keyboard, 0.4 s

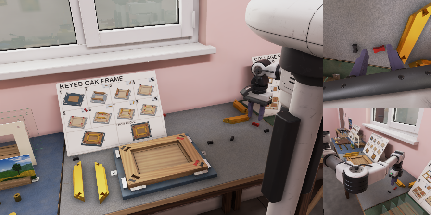R 395 556 1014, -1 100 -1, -66 0 75, 40. Base. Camera 613, -2 44 90, 100 5 0

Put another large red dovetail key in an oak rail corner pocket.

> d10 f18 w9 q2
